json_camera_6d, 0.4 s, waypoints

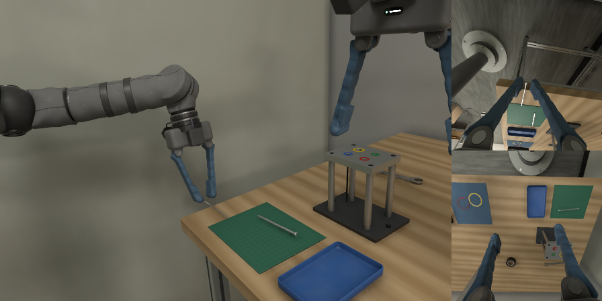R 204 -20 396, 10 94 34, -67 -19 71, 124. L -50 100 744, 24 97 10, 85 -26 46, 17. Camera 359, -10 -94 -34
{"right": {"position": [0.204, -0.020, 0.396], "rotation": [-0.733, 0.297, -0.611, -0.673, -0.191, 0.715], "gripper": 0.124}, "left": {"position": [-0.050, 0.100, 0.744], "rotation": [-0.473, 0.030, 0.881, 0.848, -0.257, 0.464], "gripper": 0.017}}

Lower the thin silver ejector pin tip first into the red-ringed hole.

{"right": {"position": [0.204, -0.020, 0.396], "rotation": [-0.733, 0.297, -0.612, -0.673, -0.190, 0.715], "gripper": 0.124}, "left": {"position": [-0.048, 0.113, 0.749], "rotation": [-0.466, 0.027, 0.884, 0.852, -0.255, 0.457], "gripper": 0.017}}
